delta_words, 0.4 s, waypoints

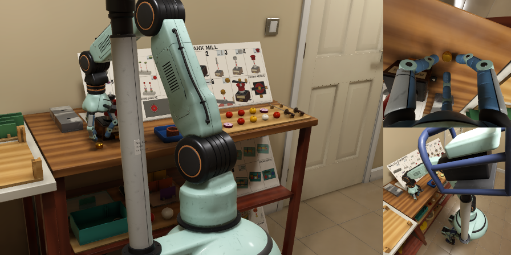R -295 548 1300, 1 100 0, -96 1 -27, 40, tips 0 -28 147, 24 14 147, -25 14 146. Base. Camera 600, 1 37 93, 100 -4 0

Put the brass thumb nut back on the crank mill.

R down 8 tipaway 0 open 1t500500500i500500500m500500500
